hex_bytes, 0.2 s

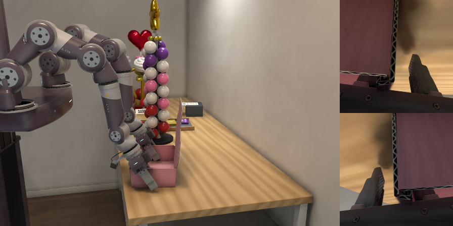R -66 547 1096, 52 85 -5, -1 7 100, 44. L -66 547 1365, 52 85 5, 0 -7 100, 45. Base. Camera 572, 0 25 97, 100 1 0

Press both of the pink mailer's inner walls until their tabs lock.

78B7AE7B280080080089477B81D7B4800800800889800800800
